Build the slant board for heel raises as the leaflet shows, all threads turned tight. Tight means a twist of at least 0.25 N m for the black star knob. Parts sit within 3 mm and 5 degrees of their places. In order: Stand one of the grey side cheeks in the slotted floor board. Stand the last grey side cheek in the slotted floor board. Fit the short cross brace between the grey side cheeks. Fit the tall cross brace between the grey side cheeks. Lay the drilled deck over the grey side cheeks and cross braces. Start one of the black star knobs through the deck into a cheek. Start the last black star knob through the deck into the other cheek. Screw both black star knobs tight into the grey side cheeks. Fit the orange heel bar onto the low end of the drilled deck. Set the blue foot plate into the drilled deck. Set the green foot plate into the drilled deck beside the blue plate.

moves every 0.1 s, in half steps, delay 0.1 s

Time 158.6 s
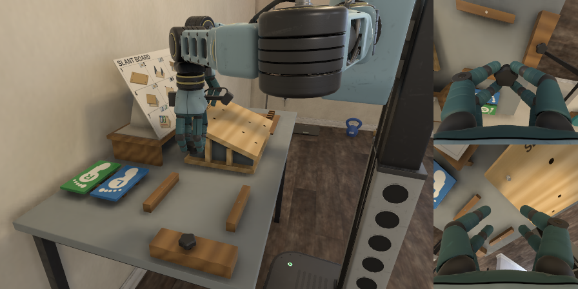C524 R486561470501600500584499554043t519470631i519530631m481530631r481470631e542519521 L486564400500600499490500400013t519514629i519485630m481486630r481515630e525506334

hold
hold
L502498501502500501500
hold
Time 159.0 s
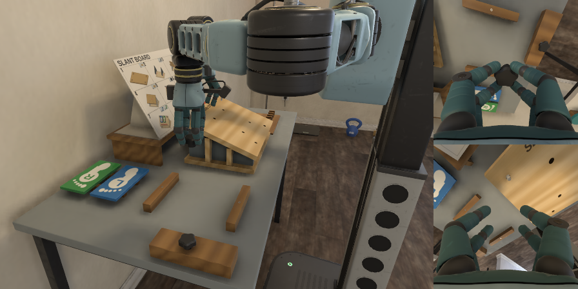C524 R487561470501600500584499554043t519470631i519530631m481530631r481470631e542519521 L485562402500600500492500400013t519514629i519485630m481486630r481515630e523506335

hold
hold
B501501506
B501504517
B502507531
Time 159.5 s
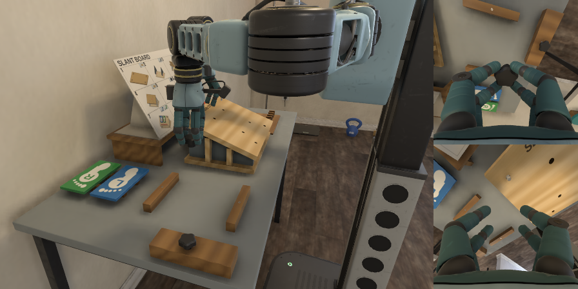C524 R486561470501600500584499554043t519470631i519530631m481530631r481470631e542519520 L485562401500600500492500400013t519514629i519485630m481486630r481515630e523506335

B503511543
B505513554
B505515563
B505517571
